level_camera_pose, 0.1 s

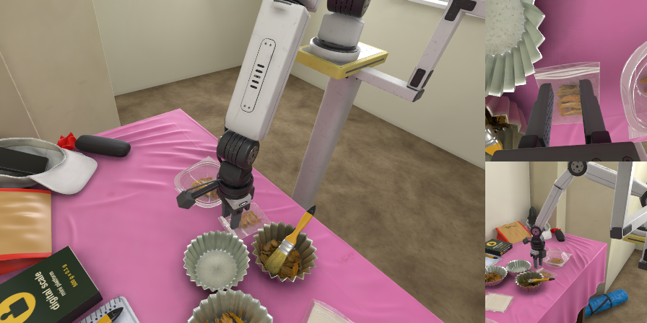R 22 481 375, 0 100 0, -54 0 84, 25. Camera 523, 6 65 76, 100 -10 0
R505620344500600500446500584025

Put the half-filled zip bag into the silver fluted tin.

R505625344500600500446500584025
